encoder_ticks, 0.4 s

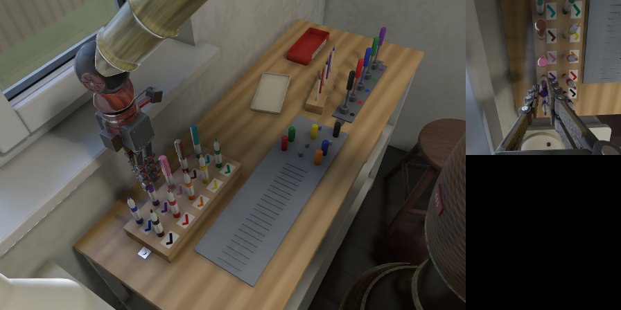R joints -4 59 11 61 0 49 -65, 790 56 140, 0 0 -100, -94 35 0, 14. Torso joints 350. Camera 463 476 755, 19 -63 -76, -97 -23 -6
2001,2718,2178,2739,2049,2602,1303,14,350

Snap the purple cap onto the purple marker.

2001,2717,2179,2740,2049,2602,1303,27,350
